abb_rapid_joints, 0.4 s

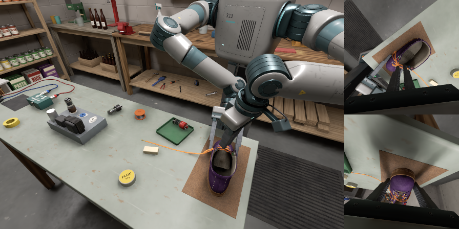R joints 89 -13 -122 105 -151 72 -65, 534 241 27, 66 35 -67, -47 88 0, 80. L joints 80 52 -80 105 95 -87 -45, 571 257 122, -7 -20 -98, 99 -14 -4, 12. Torso joints 698. Base. Camera 943 404 527, -54 -57 -62, -72 69 -2
T_ROB_R: MoveAbsJ [89.4,-13.1,-121.8,104.9,-151.2,72.4,-65.0], vmax, fine, tool0;
T_ROB_R: g_MoveTo 80.5;
T_ROB_L: MoveAbsJ [80.5,51.7,-79.7,105.5,95.2,-87.4,-44.7], vmax, fine, tool0;
T_ROB_L: g_MoveTo 11.9;
Set_torso [698.2];
Set_base [0.0,0.0,0.0];

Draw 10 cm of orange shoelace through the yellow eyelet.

T_ROB_R: MoveAbsJ [89.3,-13.2,-121.8,104.7,-151.1,72.3,-65.0], vmax, fine, tool0;
T_ROB_R: g_MoveTo 70.3;
T_ROB_L: MoveAbsJ [79.0,44.9,-80.6,81.5,109.8,-96.6,-57.8], vmax, fine, tool0;
Set_base [0.1,0.0,0.0];
